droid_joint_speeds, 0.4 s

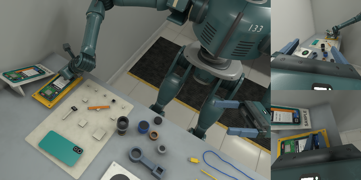R joints 63 70 -85 94 -139 93 123, 421 -548 36, -1 -69 -73, -100 1 0, 16. L joints 9 12 8 137 -104 74 -50, 402 103 277, 49 -87 -7, -83 -44 -36, 110. Torso joints 379. Base. Camera 808 -13 773, -54 -24 -81, -53 84 11

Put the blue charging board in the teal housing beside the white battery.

[-0.01, 0.00, 0.00, 0.00, 0.00, -0.01, 0.00, 0.72, 0.00, 0.00, 0.00, 0.00, 0.00, 0.00, 0.00, 0.00, 0.000, 0.000, 0.000, 0.000]
